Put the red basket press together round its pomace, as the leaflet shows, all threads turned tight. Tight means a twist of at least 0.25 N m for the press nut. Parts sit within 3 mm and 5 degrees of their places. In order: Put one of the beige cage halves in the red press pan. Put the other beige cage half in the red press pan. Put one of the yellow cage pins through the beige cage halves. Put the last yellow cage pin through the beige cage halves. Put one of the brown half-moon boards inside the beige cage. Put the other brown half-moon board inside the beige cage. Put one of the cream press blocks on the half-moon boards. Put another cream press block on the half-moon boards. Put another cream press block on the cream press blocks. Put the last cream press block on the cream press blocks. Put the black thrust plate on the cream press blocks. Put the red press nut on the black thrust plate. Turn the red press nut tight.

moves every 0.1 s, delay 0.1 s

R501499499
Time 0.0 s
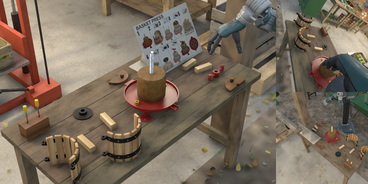C537 R585717604501600500400501499096t515488623i521606624m504606625r487607622l472604602e644714663

hold
R501500497499500500500
R500500495498501500500
R499500493496502500500
R498501490494502499500e501500501
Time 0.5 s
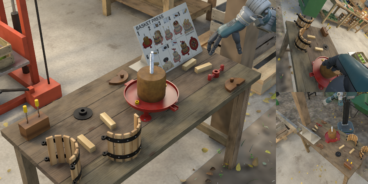C537 R585717603501600498400501500096t515488623i521606624m504606625r487607622l472604602e644714663

R498501488492502499500e501498500
R497501486491503498500
R497501484489504498500e500501500
R496501481487505497500e499499499
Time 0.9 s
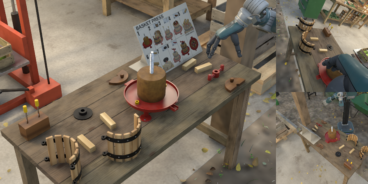C537 R583718597503599485400503504096t515488623i521606624m504606625r487607622l472604602e643714662

R496501480486506496500e499500500
R495501478484507496500e499501499
R495500476482507495500e499502499
R494499474481508493500e497502498
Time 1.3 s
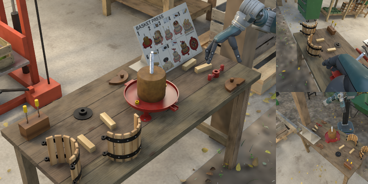C537 R581718587506593463401511512096t515488623i521606624m504606625r487607622l472604602e642714662

R494499473480509492500e497502498
R494497472478510491500e497502497
R493496471477511489500e497502498
R492495471476512487500e495501496
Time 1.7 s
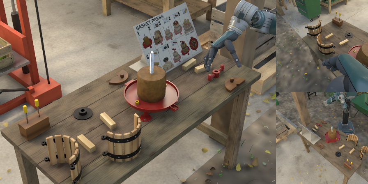C537 R577716575509575435406528519096t515488623i521606624m504606625r487607622l472604602e639715660

R492494471475513485500e496502497
R491493472475514483500e495501496
R490492473474515481500e494503494
R488491474473515478500e494502495
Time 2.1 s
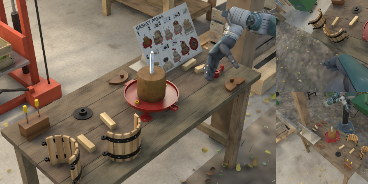C537 R573713562507543410420557521096t515488623i521606624m504606625r487607622l472604602e636715658

R486491476472516476500e494501495
R484491478472517474500e494500495
R483492480472516472500e494502494
R481492482471516470500e493502493
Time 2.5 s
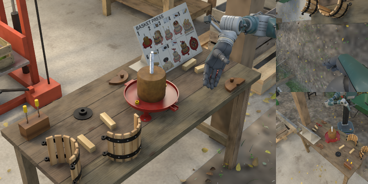C537 R566708552495506400447584508096t515488623i521606624m504606625r487607622l472604602e633715655

R479494485471517468500e493502493
R477496487471517466500e493502493
R476499490471517465500e493501493
R475501491470516463500e493500493
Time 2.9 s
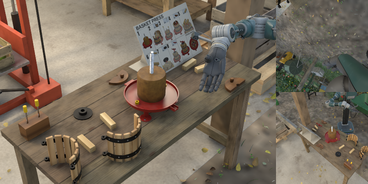C537 R555704546464472411489596474096t515488623i521606624m504606625r487607622l472604602e630716652

R474503493468516462500e492502491
R472505495466516461500e492504490
R472507496464516459500e492503490
R472507496459515458500e491504488
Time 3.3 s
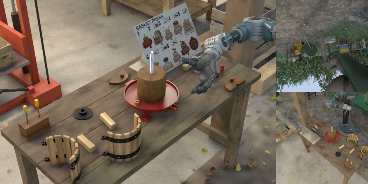C537 R539705545422468446528559424096t515488623i521606624m504606625r487607622l472604602e626716648

R475506496456515460500
R479505497458516465500
R485506498464516471500e492507487
R492509498472516476500e494508489
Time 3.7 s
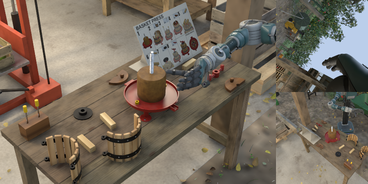C537 R527710546402495480520485403096t515488623i521606624m504606625r487607622l472604602e622718642

R497516498480516479500e495509489
R500524499486516478500e495508489
R502532499489516475500e494507488
R503540499489516471500e493506486
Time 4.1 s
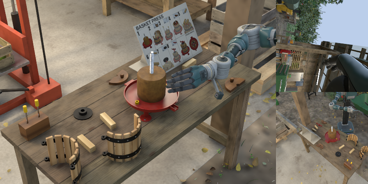C537 R525720547403526502486455412096t515488623i521606624m504606625r487607622l472604602e619720638

R505547497487516466500
R505551498484519462500e489499481
R504552498479525459500e487495478
R503547499476530460500e485492474
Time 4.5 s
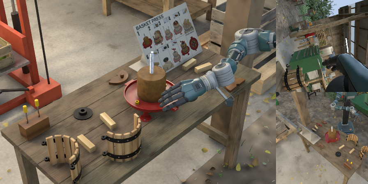C537 R528743547433573513440457433096t515488623i521606624m504606625r487607622l472604602e616722631

R503539499476533464500e486489475
R502529500477535470500e487489475
R502521500480536476500e490490478
R502515501483537480500e490489477
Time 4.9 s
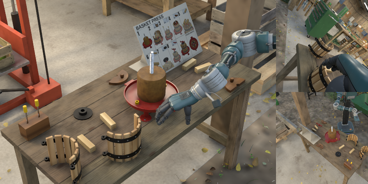C537 R530759546477597503404478480096t515488623i521606624m504606625r487607622l472604602e610718620

R502512501485537483500e491490477
R502508501486536485500e492489479
R502506501488536487500e493488479
R503503502491536488500e494489478
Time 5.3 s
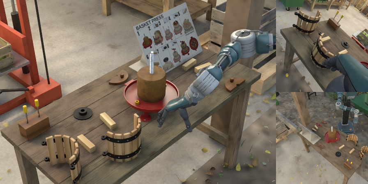C537 R532765546502598481410510542096t515488623i521606624m504606625r487607622l472604602e606714611

R504501501492535490500e495488480
R505499502494534491500e496488481
R505496502496532492500e497490481
R506496501497531493500e498492481
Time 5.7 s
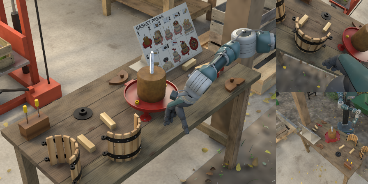C537 R533766547504595468446529579096t515488623i521606624m504606625r487607622l472604602e604708603

R506494501498530494500e499493482
R506494502499528495500e498491482
R507493501500526496500e499491484
R507492501500524497500e499493486
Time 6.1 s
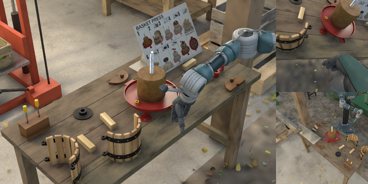C537 R535764547498593465483535592096t515488623i521606624m504606625r487607622l472604602e602704596

R507492500500522497500e500494487
R507492500501520497500e500494486
R507492500502518497500e500495485
R507492500502517497500e501495487
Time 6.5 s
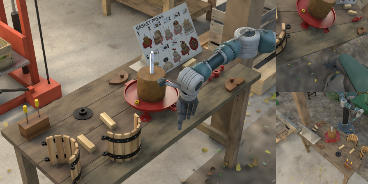C537 R538760548490594468520534592096t515488623i521606624m504606625r487607622l472604602e602701591

R507492499501515498500e499496488
R506493500501512499500e499497492
R505494499501510499500e500498491
R505495499501509499500e500498491
